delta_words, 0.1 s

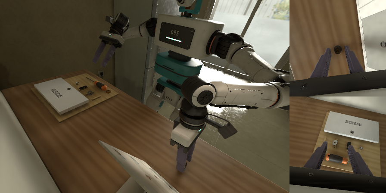R -212 271 669, -38 74 -55, -82 0 57, 60. L 176 404 229, 13 98 -12, -68 0 -74, 40. Base. Camera 438, 6 57 82, 99 -11 0

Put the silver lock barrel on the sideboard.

L right 1 down 11 near 1 tipaway 0 B500500500
